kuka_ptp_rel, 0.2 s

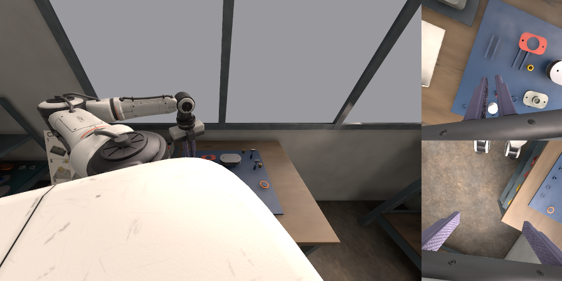R joints 132 5 -104 69 132 -97 61, 441 5 424, 0 0 -100, 0 100 0, 128. L joints 93 128 -99 122 84 -85 -85, 172 548 133, 0 1 -100, 98 19 0, 16. Torso joints 386. Base. Head 70 38. Camera 100 81 588, 27 74 -61, 94 -34 0

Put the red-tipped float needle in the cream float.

R: PTP_REL {A1 0.08, A2 -0.01, A3 0.04, A4 -0.06, A5 0.04, A6 -0.09, A7 0.00}
L: PTP_REL {A1 -0.56, A2 -1.75, A3 -3.72, A4 6.73, A5 -2.83, A6 2.80, A7 8.81}
